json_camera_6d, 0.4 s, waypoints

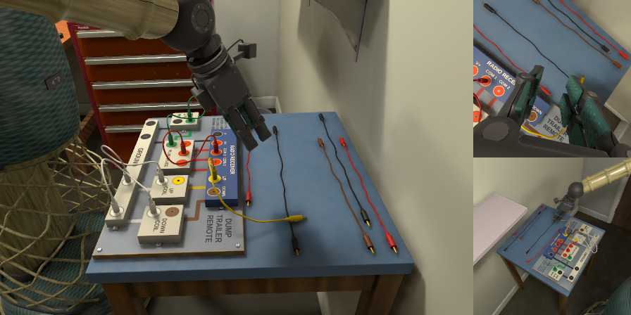R 25 -50 636, 43 62 65, 41 51 -75, 36. Camera 493, -3 -82 -58
{"arm": {"position": [0.025, -0.050, 0.636], "rotation": [0.808, -0.588, 0.036, 0.407, 0.514, -0.755], "gripper": 0.036}}

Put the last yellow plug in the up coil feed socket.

{"arm": {"position": [0.090, 0.043, 0.630], "rotation": [0.560, -0.757, -0.337, 0.264, 0.548, -0.793], "gripper": 0.036}}
